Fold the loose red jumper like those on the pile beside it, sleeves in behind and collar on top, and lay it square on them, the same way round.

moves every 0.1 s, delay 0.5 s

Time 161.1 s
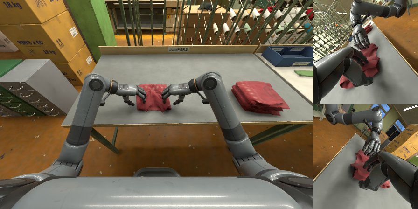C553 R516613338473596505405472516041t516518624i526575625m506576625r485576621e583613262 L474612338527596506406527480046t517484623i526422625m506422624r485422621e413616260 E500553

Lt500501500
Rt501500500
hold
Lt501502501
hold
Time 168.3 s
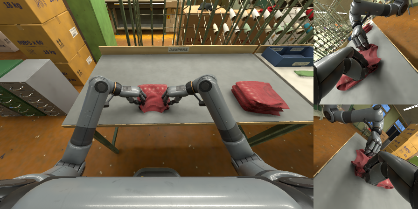C553 R514616338473596505405472516000t518542621i525559625m506558625r487553621e582614262 L476614339527596506406528480000t516455620i525440624m506441624r487446622e414617260 E500553

R500493502m500486494 L500493501499500501500
R500491502500500499500r500498500 L500491502
R500489502500500499500e497498508 L501489502500500501500
R499488502500500499500 L500488502500500501500
R499487502499500498500 L500487503500500502500
R500486503 L500486503
R500486503500500499500 L500487502500500501500
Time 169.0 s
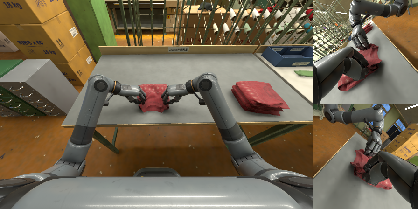C553 R513614339474596505405473516000t518542622i525559625m506558625r487553621e582613264 L476612339526596505406527479000t516454620i525440624m506441624r487446621e414616262 E500553

R500487502500500499500 L500486502499500501500
R500487502500500498500i498476489 L500487503499500502500
R499488502 L500488503
R499489502500500499500 L500489502500500501500
R500490502500500499500 L500490501
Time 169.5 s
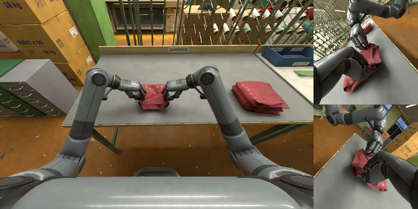C553 R513607340476597504404476516000t518542622i525559625m506558625r487552621e582610269 L476605341524597505405524479000t516454620i525441624m506441624r487446621e414613267 E500553

R500493501 L500492501
R500495501 L500495501500500501500
R500497500 L500497501
hold
hold
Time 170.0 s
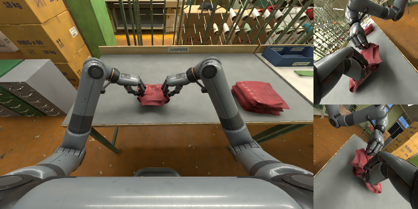C553 R513600341479598504404478516000t518542622i525558625m506558625r487552621e582607274 L476599342521598504405522479000t515454620i525441624m506441624r487446621e413610273 E500553

R500500500
hold
R500498500 L500498499
R500493500e498494501 L500494499e503495500
R500487500e498488500 L500488500e503489500
